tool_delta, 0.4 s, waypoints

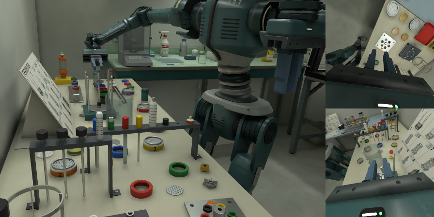R -272 228 1208, 32 37 -87, -94 0 -34, 18. L 242 117 518, 1 100 -1, -84 0 -54, 22. Base. Camera 449, 2 32 95, 100 -5 0

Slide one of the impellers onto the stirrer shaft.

R493500503500500500498 L500500500
